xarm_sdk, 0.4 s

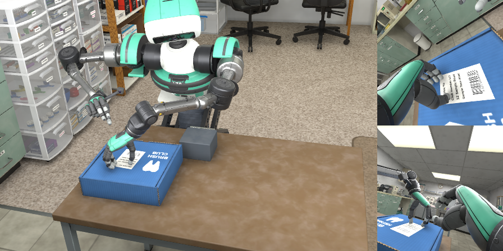R 554 -146 170, 69 62 -39, 50 -1 87, 20, tips 15 29 125, 24 64 126, 6 65 126, -10 40 66, -21 40 59. L 694 -35 89, 1 0 -100, -24 97 -1, 38, tips 18 -20 124, 21 -73 125, 5 -74 125, -12 -75 121, -27 -77 109. Base. Camera 1818 584 926, -83 -27 -49, -29 96 -5
right.set_servo_cartesian([553.5, -145.9, 169.6, 114.1, -18.1, 124.1])
right.set_gripper_position(181)
right.move_thumb(15.2, 29.0, 124.8)
right.move_index(23.8, 64.2, 125.6)
right.move_middle(6.2, 64.5, 125.5)
right.move_ring(-9.8, 40.1, 65.9)
right.move_little(-21.1, 39.6, 59.2)
left.set_servo_cartesian([694.4, -34.9, 88.9, -179.7, 0.2, -166.0])
left.set_gripper_position(336)
left.move_thumb(18.0, -20.4, 124.0)
left.move_index(20.9, -72.7, 124.9)
left.move_middle(4.5, -74.1, 124.8)
left.move_ring(-12.5, -74.9, 121.3)
left.move_little(-27.3, -76.7, 109.4)
base.move(0.0, 0.0, 0.0)

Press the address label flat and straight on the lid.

right.set_servo_cartesian([554.6, -152.4, 173.9, 114.1, -18.1, 124.0])
right.set_gripper_position(515)
right.move_thumb(15.1, 7.7, 124.9)
right.move_index(23.8, 85.6, 125.7)
right.move_middle(6.2, 86.0, 125.5)
right.move_ring(-9.9, 40.1, 65.5)
right.move_little(-21.6, 39.5, 58.6)
left.set_servo_cartesian([695.5, -34.1, 104.4, -179.5, 0.2, -166.0])
left.set_gripper_position(837)
left.move_thumb(15.2, 9.3, 124.2)
left.move_index(20.8, -103.2, 125.2)
left.move_middle(4.1, -103.3, 125.6)
left.move_ring(-12.5, -104.2, 121.6)
left.move_little(-27.6, -101.7, 103.6)
